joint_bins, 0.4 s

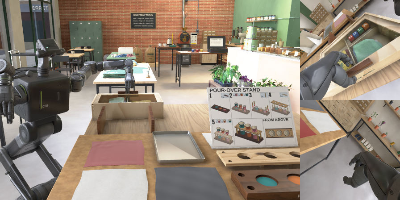R joints 153 79 -107 125 -99 104 -108, 398 -383 1033, 0 1 -100, 83 -55 0, 26, tips 16 18 124, 15 75 125, 6 44 74, -10 40 66, -22 39 60. L joints 80 123 -71 81 137 -93 -88, 182 628 932, 0 0 -100, -64 76 0, 42, tips 15 -18 124, 24 -75 126, 7 -75 125, -10 -40 66, -21 -39 60. Torso joints 174. Base. Camera 1472 -892 1391, -56 79 -26, 82 58 0

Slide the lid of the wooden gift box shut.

128 128 128 128 128 128 128 70 128 128 128 128 128 128 128 128 128 128 128 128 128 128 128 117 126 161 117 130 107 143 212 128 139 128 128 117 128 128 118 128 128 128 128 128 128 128 128 128 128 128
